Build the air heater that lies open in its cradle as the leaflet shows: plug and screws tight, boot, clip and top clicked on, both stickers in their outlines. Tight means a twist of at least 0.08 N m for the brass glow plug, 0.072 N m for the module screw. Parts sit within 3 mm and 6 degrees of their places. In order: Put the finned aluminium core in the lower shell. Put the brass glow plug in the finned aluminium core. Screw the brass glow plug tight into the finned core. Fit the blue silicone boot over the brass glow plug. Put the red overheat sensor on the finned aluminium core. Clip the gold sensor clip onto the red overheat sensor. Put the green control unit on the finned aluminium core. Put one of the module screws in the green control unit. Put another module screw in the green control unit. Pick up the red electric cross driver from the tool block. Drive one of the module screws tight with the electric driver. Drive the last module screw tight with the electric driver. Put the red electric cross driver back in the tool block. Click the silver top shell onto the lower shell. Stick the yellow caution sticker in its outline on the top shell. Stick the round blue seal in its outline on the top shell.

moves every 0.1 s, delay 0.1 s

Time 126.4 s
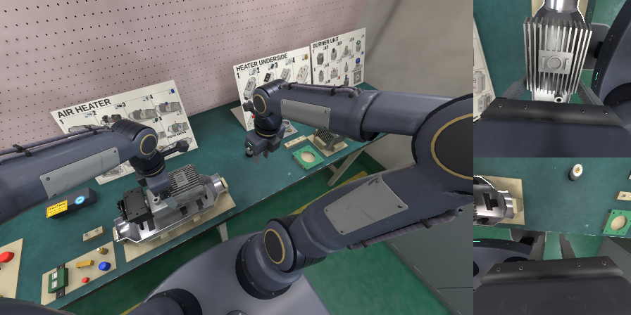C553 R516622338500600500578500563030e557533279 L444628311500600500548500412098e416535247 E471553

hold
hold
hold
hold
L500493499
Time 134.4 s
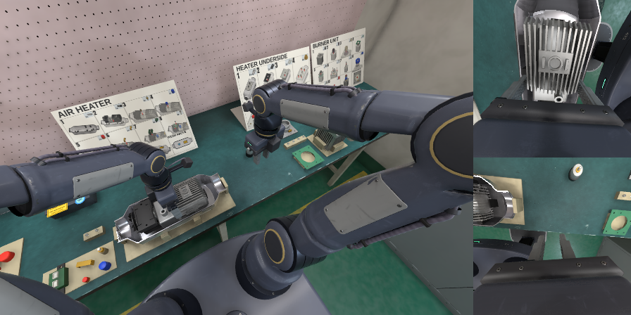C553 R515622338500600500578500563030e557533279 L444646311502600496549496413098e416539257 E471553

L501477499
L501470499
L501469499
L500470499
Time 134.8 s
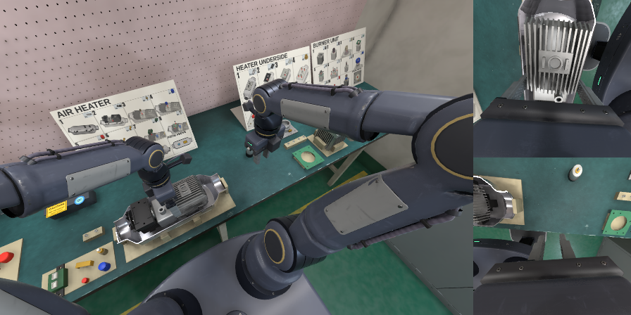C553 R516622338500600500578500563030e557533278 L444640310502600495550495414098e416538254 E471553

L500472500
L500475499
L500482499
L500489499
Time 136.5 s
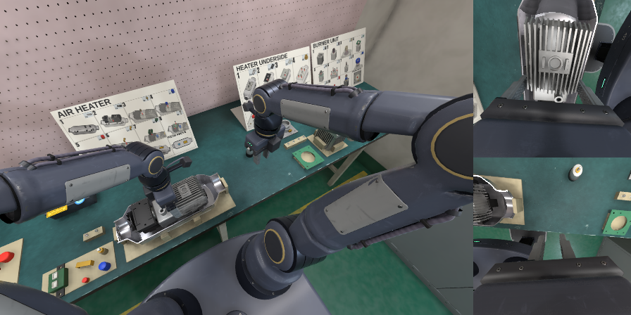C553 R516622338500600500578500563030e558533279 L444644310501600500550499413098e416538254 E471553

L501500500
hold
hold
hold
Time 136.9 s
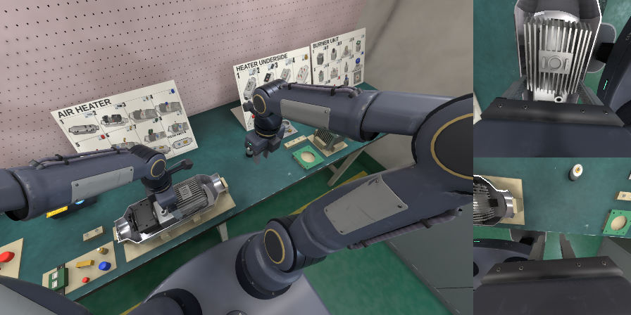C553 R516622338500600500578500563030e557533279 L444646310501600500550499413098e416539256 E471553

L501496500
L501501500501500500514
hold
hold
hold
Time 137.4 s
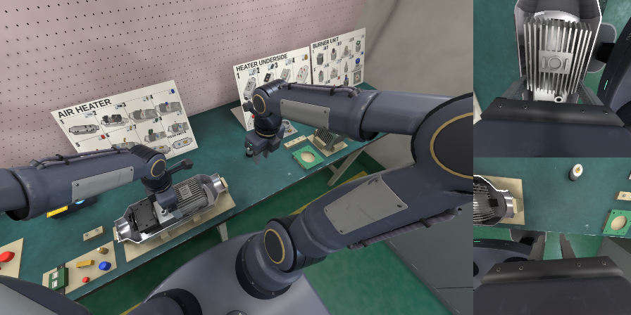C553 R515622338500600500578500563030e557533279 L444646311501600500550500413098e416539256 E471553

hold
hold
L500498497
L500486497
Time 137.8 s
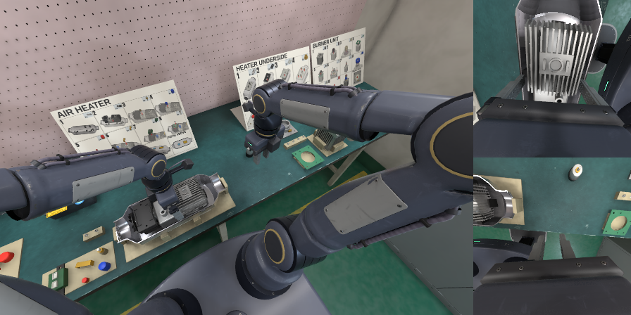C553 R515622338500600500578500563030e557533279 L444646311501600501550500413110e416539256 E471553

L500474498500500500460
L498466498500497500460
L494468495500492499460
L485479489500482500460
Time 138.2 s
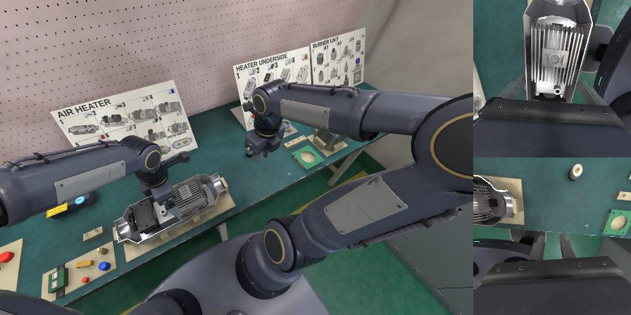C553 R515622338500600500578500563030e557533279 L444636310501600501552500415100e416537250 E471553

L477491484500473500460
L473498481499467500460
L472500481499467500461
L472500481500467500500
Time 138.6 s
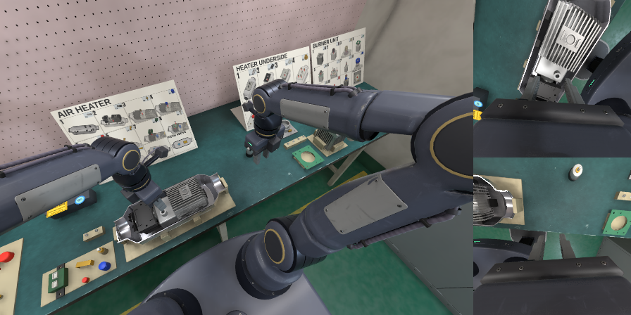C553 R515622338500600500578500563030e557533279 L434633304501600501581500441043e415534240 E471553

L472499481500467500500
L471499481500467500500
L471499481500467500500
L473499481500468500500
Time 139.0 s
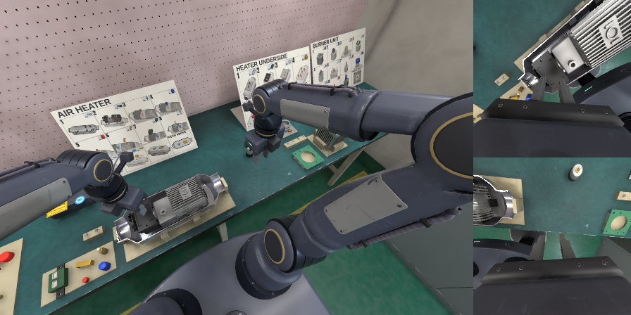C553 R515622338500600500578500563030e557533279 L423633297501600501599500483025e414533231 E471553

L472499481499467500500
L472500481499467500500
L472501481500467500500
L473502481500467501500
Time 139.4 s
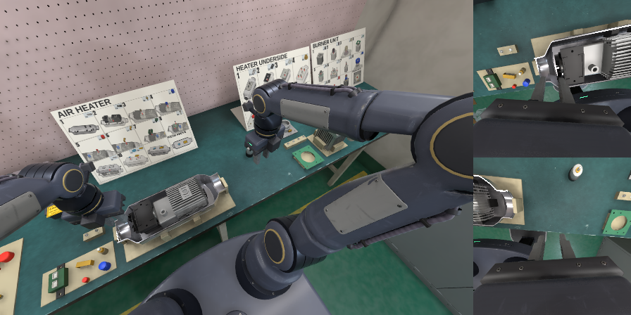C553 R515622338500600500578500563030e557533279 L411633290501600501595499530025e414533223 E471553

L474504482500467501500
L476507484500468500500
L477509484500468500500
L479514485500467500500
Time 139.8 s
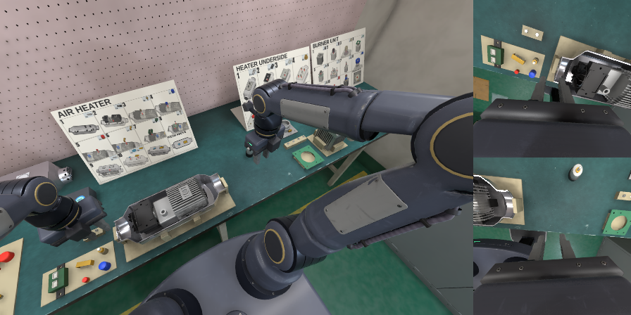C553 R515622338500600500578500563030e557533279 L401635283500600501572499570025e414533219 E471553

L481518487500467500500
L483523489500467500500
L485526490499468500500
L490528492500469500500
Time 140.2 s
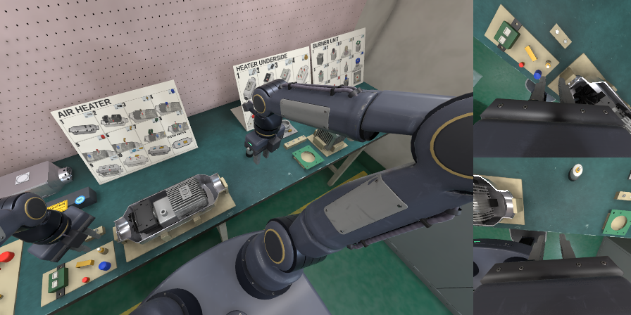C553 R515622338500600500578500563030e557533279 L393643278500600501533500595025e413533220 E471553

L494526495500472500500
L497515497500483500500
L499505498500493500500
hold
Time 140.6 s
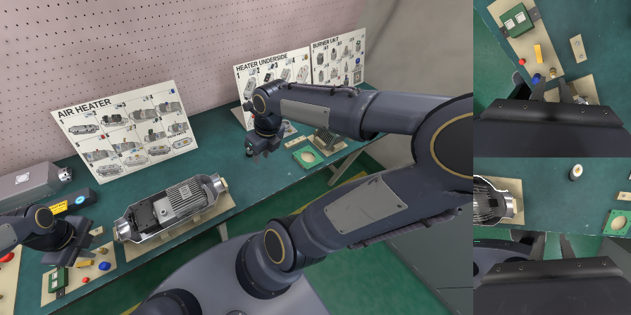C553 R516622338500600500578500563030e557533279 L391652276500600500501500600025e410534228 E471553

hold
L500508501
L499517502
L498521501
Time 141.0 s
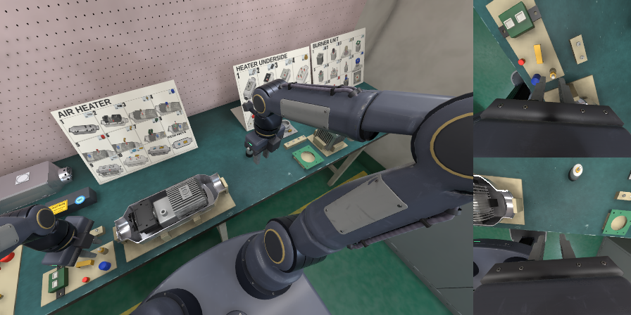C553 R515622338500600500578500563030e557533279 L391654277500600500501500600025e410535229 E471553

L499517500
L500511499
L501505499
L501501499
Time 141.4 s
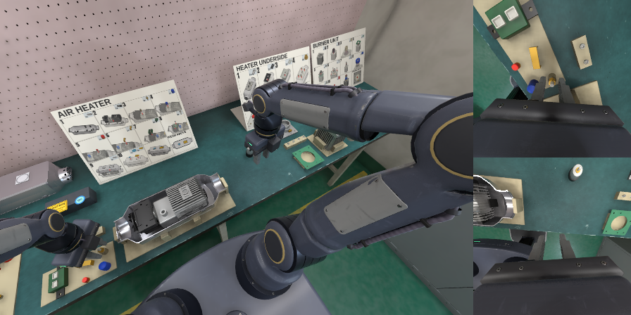C553 R516622338500600500578500563030e557533279 L390660277500600500501500600025e407537236 E471553

hold
hold
L500499500500501501475
hold
L501500499500500500500
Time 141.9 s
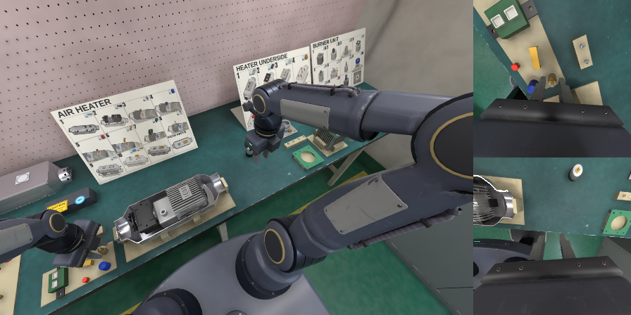C553 R515622338500600500578500563030e557533279 L390661277500600500501500600025e407537237 E471553

hold
hold
hold
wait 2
L501488499
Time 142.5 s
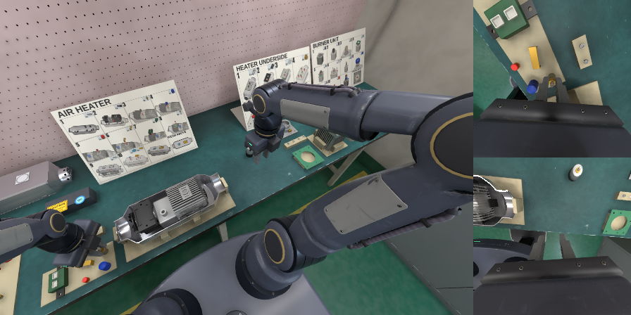C553 R515622338500600500578500563030e557533279 L390661277500600500501500600014e407537237 E471553

L503475500
L509463504
L516458508
L522455511
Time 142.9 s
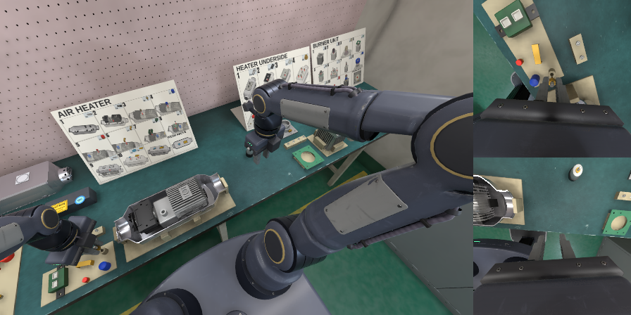C553 R516622338500600500578500563030e557533279 L392652277500600500501500600014e411534229 E471553

L526458512
L532464515
L537471518
L541481521
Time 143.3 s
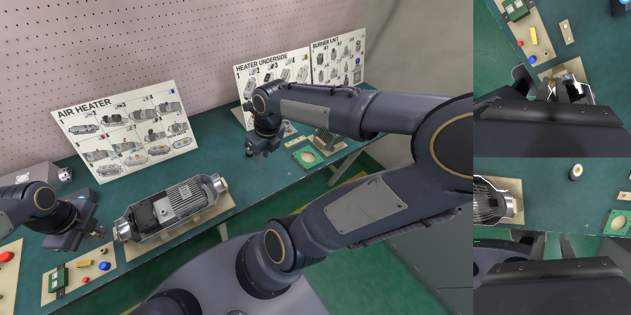C553 R515622338500600500578500563030e557533279 L402635283499600500501500600014e415533219 E471553

L544488522
L546494523
L546498523
L545500523
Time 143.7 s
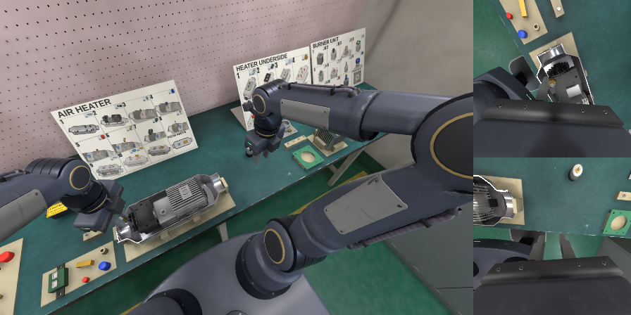C553 R515622338500600500578500563030e557533279 L419629292499600500501500600014e416532224 E471553

L544502522
L534508516
L520513509
L508511503
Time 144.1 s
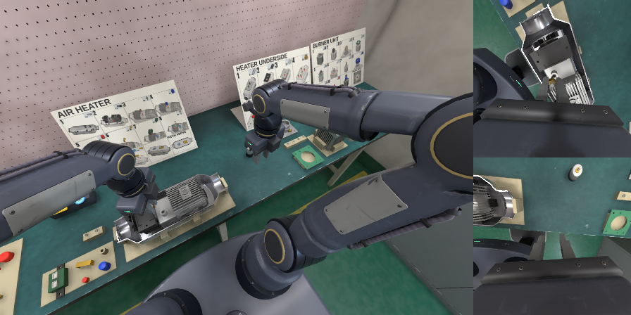C553 R515622338500600500578500563030e557533279 L436631301499600500501500600014e419532236 E471553

hold
hold
hold
hold
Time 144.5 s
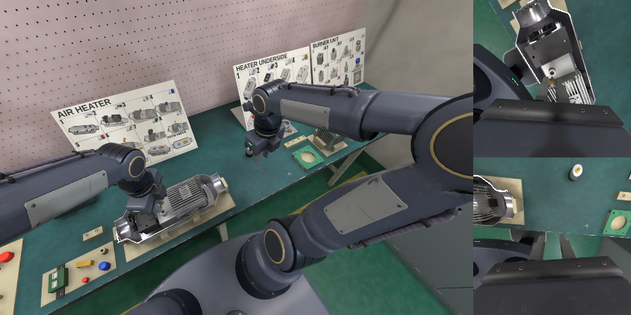C553 R515622338500600500578500563030e557533279 L438634302500600500501500600014e420532239 E471553

hold
L499507499
L498515499
L498518499500500499500
L499515499
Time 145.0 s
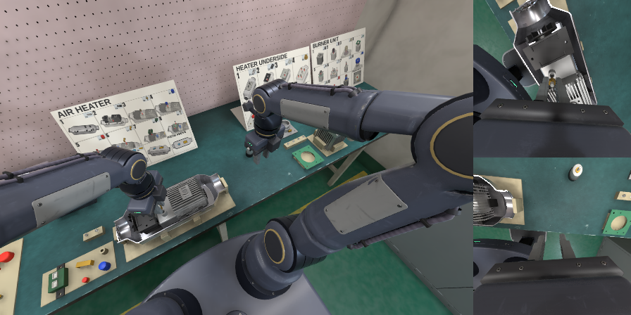C553 R515622338500600500578500563030e557533279 L438638302500600500501500600014e420533240 E471553

L500511499
L500508499
hold
L500501499
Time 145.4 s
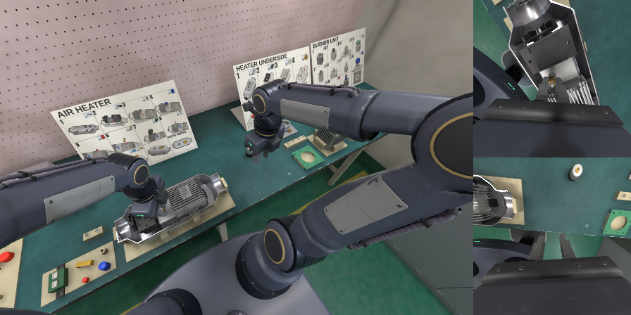C553 R515622338500600500578500563030e557533279 L438642302501600500501500600014e420533244 E471553

hold
hold
L500501499501523500500
L500501499501545501500
L500501499501557501500
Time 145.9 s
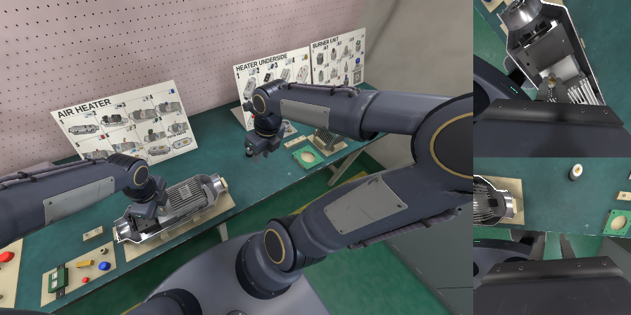C553 R515622338500600500578500563030e557533279 L437642302501600500521500598014e420533244 E471553

L500501499500558500500
L500501499500559500500
L500501499500558501500
L500501499500560501500
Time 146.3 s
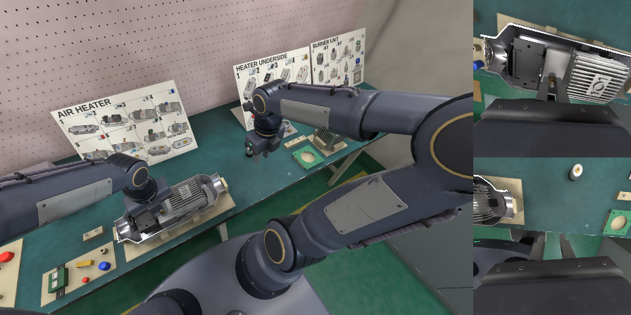C553 R515622338500600500578500563030e557533279 L438642302500600500585500553014e416535244 E471553

L500501499500559500500
L500501499500559500500
L500501499500558500500
L500501499500558501500
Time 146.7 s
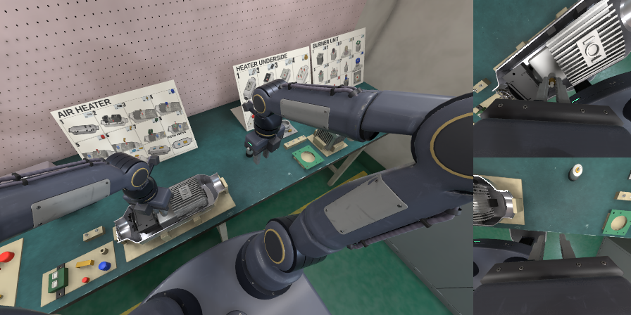C553 R515622338500600500578500563030e557533279 L438642302500600500596500473014e412536245 E471553

L500501499501558501500
L500501499501560500500
L500500499500558500500
L500500499500558501500
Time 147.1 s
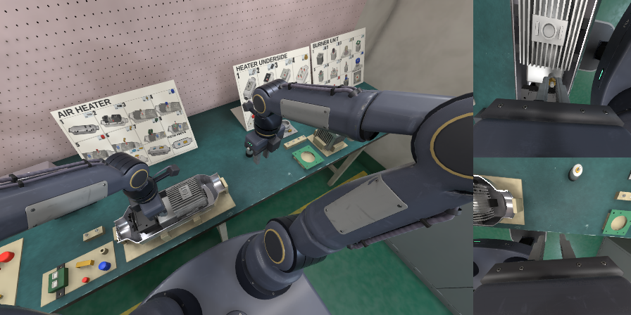C553 R515622338500600500578500563030e557533279 L438642302500600500547500412014e407538245 E471553

L500500499500559501500
L500500499500559500500
L500500499500558500500
L500500499501559500500
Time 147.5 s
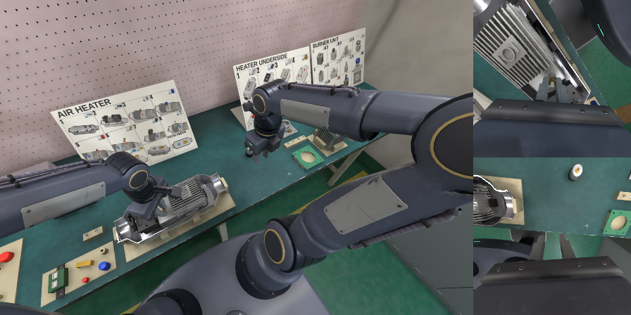C553 R515622338500600500578500563030e557533279 L438642302500600500467500405014e403541246 E471553

L500500499501558500500
L500500499501558500500e484511504
L500500499500555500500
L500500499500534500500
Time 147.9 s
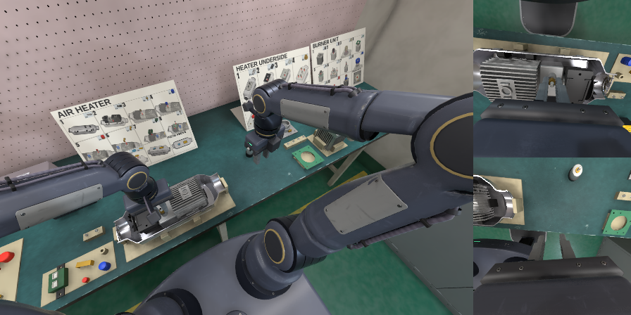C553 R515622338500600500578500563030e557533279 L438642302500600500408500460014e397544247 E471553

L500500499500513500500
hold
hold
L500500499501500500514
L500500499501500500507
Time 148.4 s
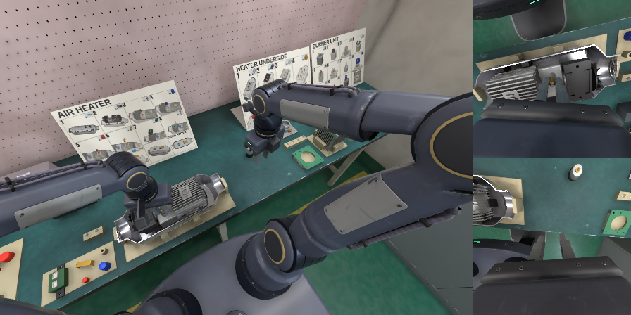C553 R515622338500600500578500563030e557533279 L438642302500600500402500480014e395546248 E471553

hold
hold
hold
hold
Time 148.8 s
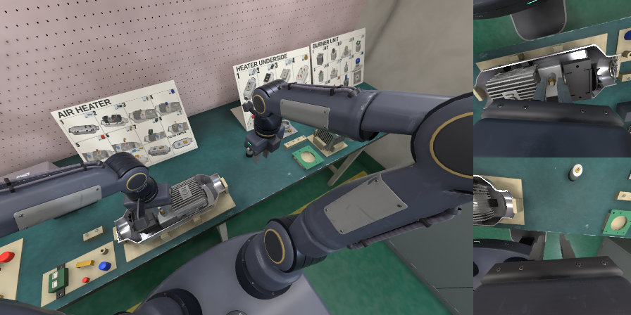C553 R515622338500600500578500563030e557533279 L438643302500600501402500480021e395546248 E471553

L500500499500496500500
L500500499500477500500
L500499499500457500500
L501499499500446500500
L501499499500444500500
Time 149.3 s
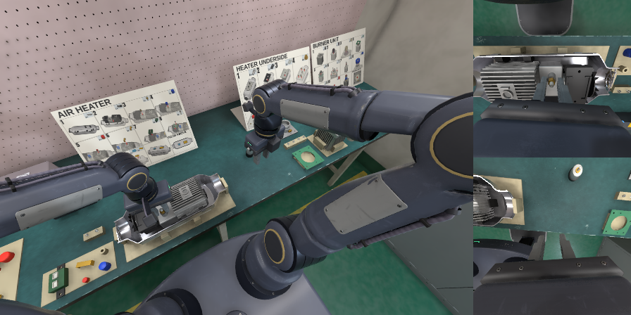C553 R515622338500600500578500563030e557533279 L437643302500600500413500452021e397545247 E471553

L501499499500443500500
L500499499500443499500
L500499499500443499500
L500499499500443500500
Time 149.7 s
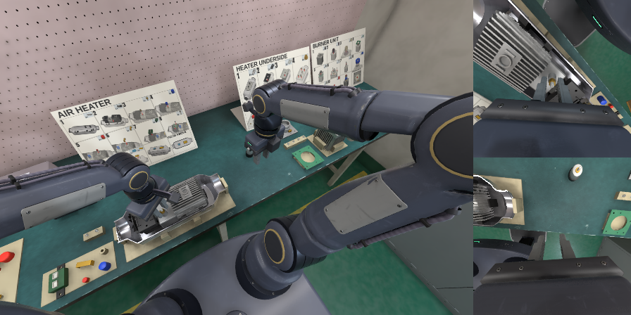C553 R515622338500600500578500563030e557533279 L437643302500600500473500404021e402541246 E471553

L501500499500443500500
L500500499500443500500
L500499498500443499500
L500499499500444500500
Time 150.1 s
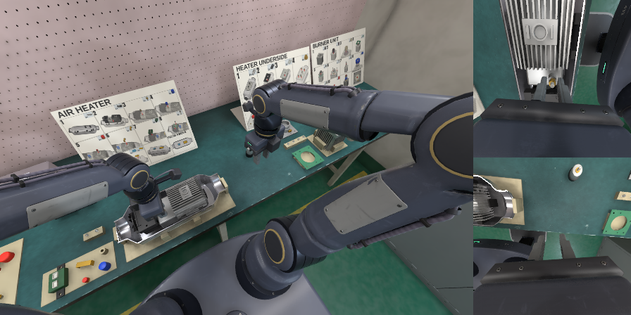C553 R515622338500600500578500563030e557533279 L438643302500600500552500415021e407538245 E471553

L500500499500443500500
L500500499500442500500
L500499499500442499500
L500499499500444499500
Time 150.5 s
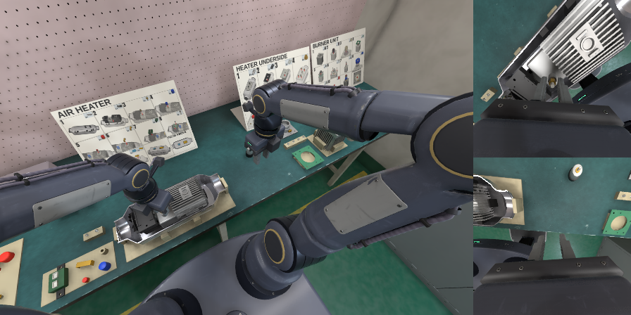C553 R515622338500600500578500563030e557533279 L437643302500600500598500478021e412536245 E471553

L500499499500444500500
L501499499500443500500
L501499499500443500500
L500500499500444499500e507498499
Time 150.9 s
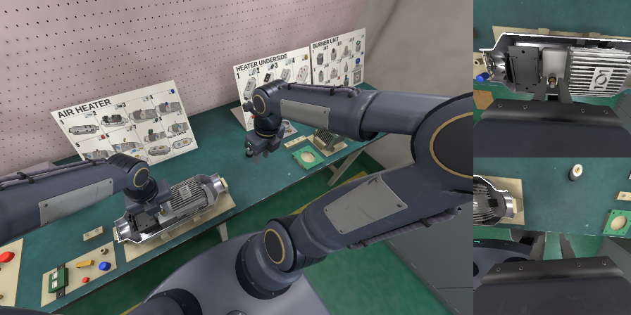C553 R515622338500600500578500563030e557533279 L437643302500600500583500555021e416535244 E471553

L500500499500443499500
L500499498500443500500
L500499499500443500500
L500500499500443500500
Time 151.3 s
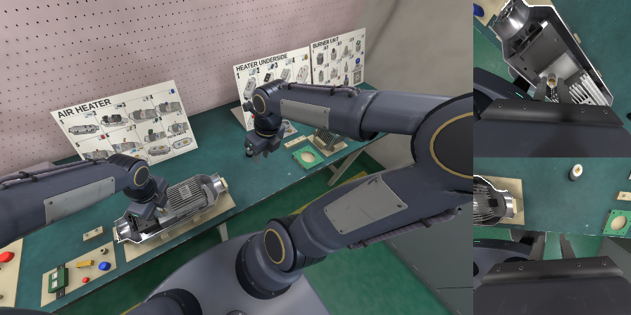C553 R515622338500600500578500563030e557533279 L438642302500600500518500598021e420533244 E471553

L500500499500442500500
L500499499500448500500
L500499499500466500500
hold
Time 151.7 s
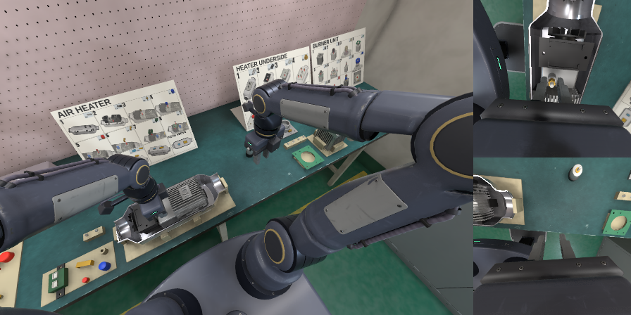C553 R515622338500600500578500563030e557533279 L437642302500600500443500582021e425532244 E471553

hold
L500500499501500500479
hold
hold
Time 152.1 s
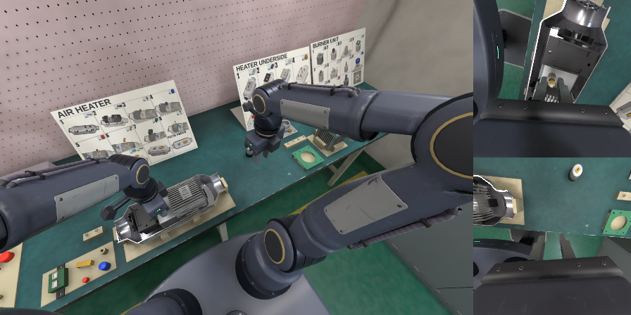C553 R515622338500600500578500563030e557533279 L437643302500600500433500574021e426532244 E471553

hold
hold
L500499499
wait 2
L500499499500523500500
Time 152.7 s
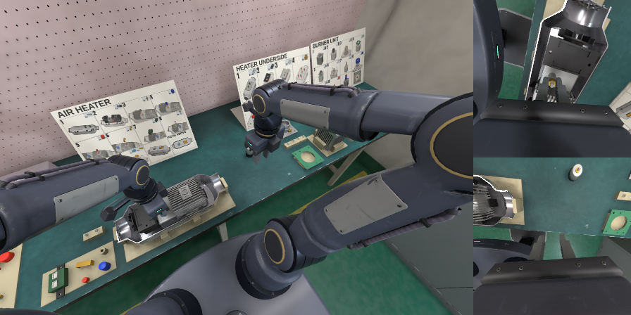C553 R515622338500600500578500563030e557533279 L438643302500600500433500574014e426532244 E471553

L500499499500545500500
L500499499500557500500
L500499499500556501500
L500499499500557501500
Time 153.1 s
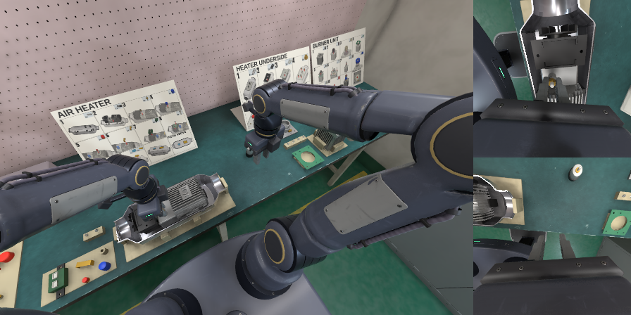C553 R515622338500600500578500563030e557533279 L438643302500600500477500597014e423533244 E471553

L500499499500557500500
L500499499500557500500
L500499499500557500500
L500499499500557500500
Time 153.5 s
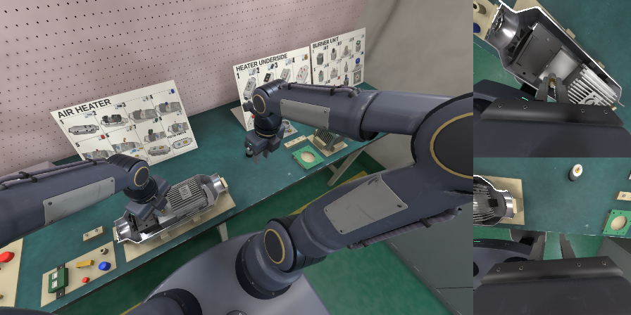C553 R515622338500600500578500563030e557533279 L438643302500600500554500584014e418534244 E471553

L500499499501558500500
L500499499501557500500
L500499499500557501500
L500499499500557501500
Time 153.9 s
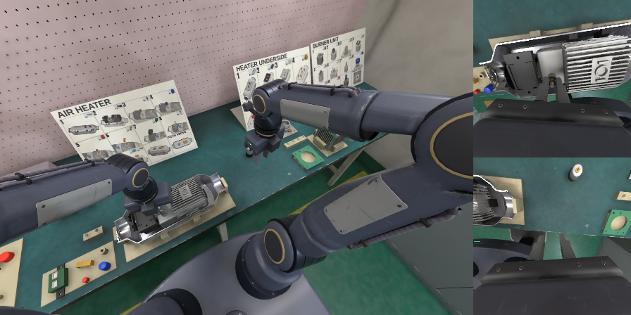C553 R515622338500600500578500563030e557533279 L438643302500600500598499519014e414535245 E471553

L500499499500556500500e486506501
L500499499501557500500
L500499499501557500500
L500499499500557501500
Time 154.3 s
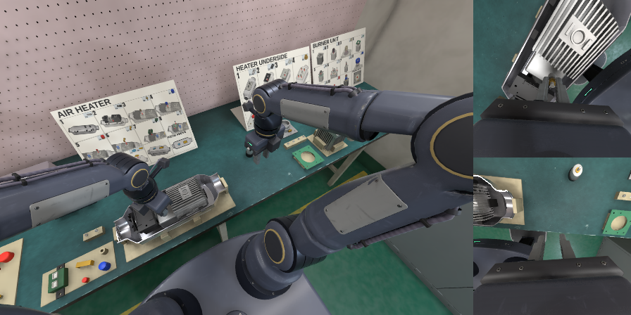C553 R515622338500600500578500563030e557533279 L438643302500600500582500442014e409538245 E471553

L500499499500558501500
L500499499500558500500
L500499499501557500500
L500499499501557500500
